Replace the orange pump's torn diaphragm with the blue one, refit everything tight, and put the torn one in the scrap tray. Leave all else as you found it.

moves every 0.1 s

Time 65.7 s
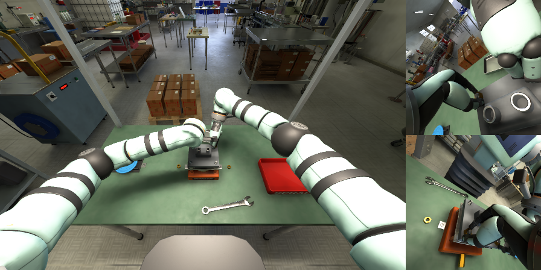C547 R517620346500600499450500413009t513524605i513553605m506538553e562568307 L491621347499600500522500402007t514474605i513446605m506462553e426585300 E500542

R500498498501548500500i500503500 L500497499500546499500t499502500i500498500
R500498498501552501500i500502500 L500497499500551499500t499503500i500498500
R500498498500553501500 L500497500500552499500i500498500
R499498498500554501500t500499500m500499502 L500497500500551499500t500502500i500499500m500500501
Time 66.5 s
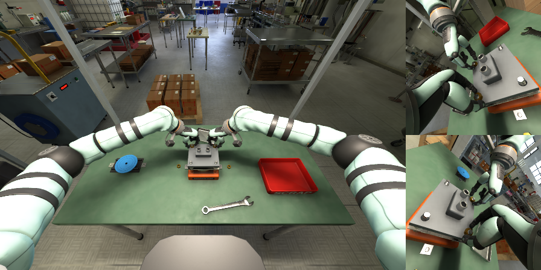C547 R516620347501600500412501548011t513523604i513556605m506536558e598568297 L491620347499600500405499470012t513478605i513443605m506464559e411578297 E500542

R501498501500544501500 L500498499500551499500m500500502
R500498500500546501500m500500502 L500498499500552499500
R500499499501548500500 L500498499500552499500m499500502
R501499499501551500500 L500499498501552500500m499500502
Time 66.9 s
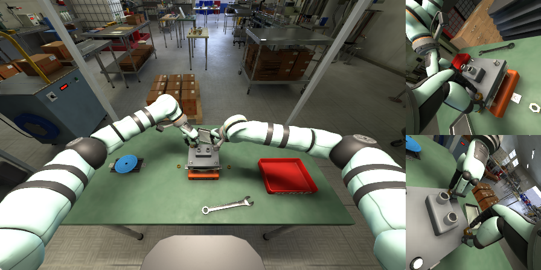C547 R517620347500600499464500593011t513522605i513556605m506535561e595570298 L491621347501600499412501547012t513478605i513443605m506464560e427576304 E500542

R500499499501552500500m500501501 L500499498501551500500
R499499498501549499500 L500499499500547501500
R500499498501542499500m499501501 L499500498501540501500
R500499498500525499500 L499499497501524501500
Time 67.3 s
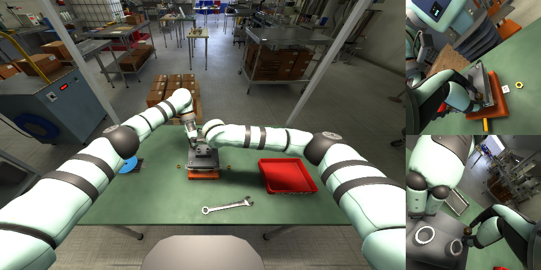C547 R517621346499600501535500594012t513522605i513556605m506536562e581572303 L491621347502600499464501593012t513478605i513443605m505464562e450569307 E500542

L499499498
hold
hold
R500499499500501500500
